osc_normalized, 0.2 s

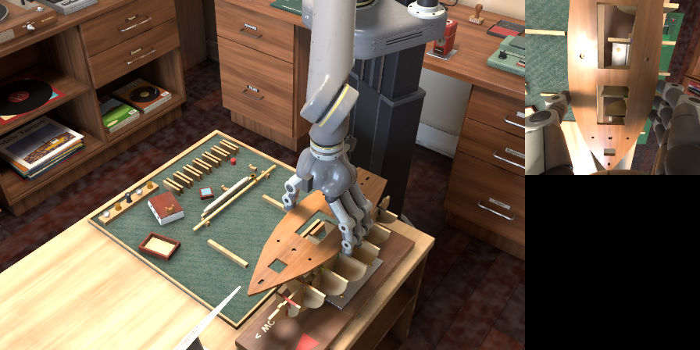R 425 484 1001, -1 0 -100, -39 92 1, 141, tips 0 -83 177, 30 79 178, 0 81 179, -30 80 178. Base. Camera 888 1158 1806, -34 -69 -64, -89 46 -2

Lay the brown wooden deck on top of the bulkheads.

[-0.075, 0.185, -0.057, 0.000, 0.000, 0.000, -0.66, 0.000, 0.000, 0.000, 0.000, 0.000, 0.000, 0.000, 0.000, 0.000, 0.000, 0.000, 0.000, 0.000, 0.000, 0.000]
